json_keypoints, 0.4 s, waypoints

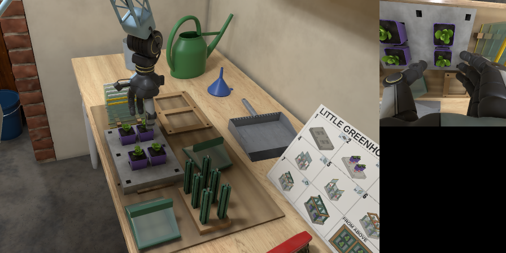R 585 299 134, 0 4 -100, -3 100 4, 76, tips 0 -50 176, 30 47 178, 0 49 179, -30 47 178. Base. Camera 339 -653 787, 33 75 -57, 93 -36 6
{"arm": {"points": [585.7, 294.4, 253.9, 586.7, 250.9, 132.3, 583.7, 346.4, 135.7], "thumb": [0.0, -50.2, 175.9], "index": [30.3, 47.1, 178.0], "middle": [0.0, 48.7, 178.5], "ring": [-30.3, 47.2, 178.2]}, "base": [0.0, 0.0, 0.000]}

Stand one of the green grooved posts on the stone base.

{"arm": {"points": [586.6, 295.6, 269.1, 587.2, 246.5, 147.7, 583.7, 351.3, 150.6], "thumb": [0.0, -54.5, 175.9], "index": [30.3, 53.3, 177.9], "middle": [0.0, 53.3, 178.5], "ring": [-30.3, 53.4, 178.2]}, "base": [-0.4, 0.0, 0.000]}
